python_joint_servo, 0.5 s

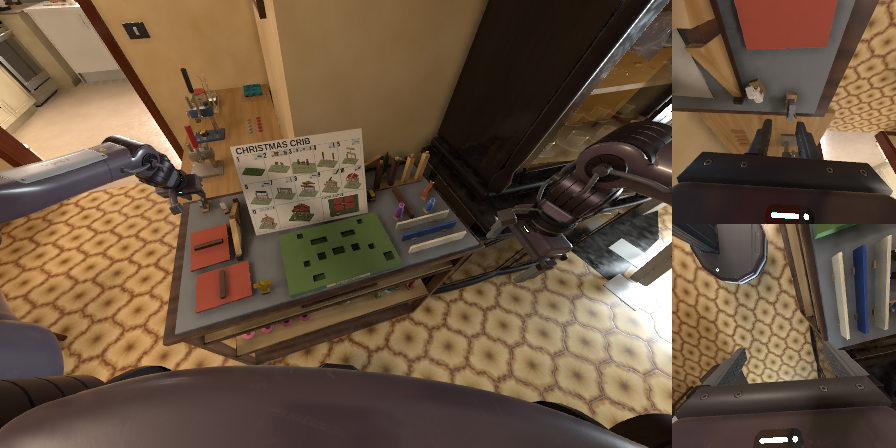R joints 126 71 -130 108 -82 9 24, 428 -379 204, 0 0 -100, 98 18 0, 110. L joints 97 60 -121 67 -43 -1 120, 635 522 127, 44 16 -88, -32 95 1, 34. Torso joints 829. Base. Head 4 52. Camera 131 7 673, 61 5 -79, 7 -100 0
right.servo_j([2.205, 1.244, -2.267, 1.887, -1.425, 0.152, 0.410])
right.gripper.move(0.110)
left.servo_j([1.690, 1.041, -2.110, 1.163, -0.757, -0.023, 2.087])
left.gripper.move(0.034)
torso.move(0.829)
base.move(0.000, 0.000, 0.000)
head.move(0.074, 0.911)

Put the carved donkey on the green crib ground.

right.servo_j([2.206, 1.244, -2.267, 1.889, -1.426, 0.152, 0.411])
left.servo_j([1.589, 0.982, -2.098, 1.008, -0.656, 0.037, 2.065])
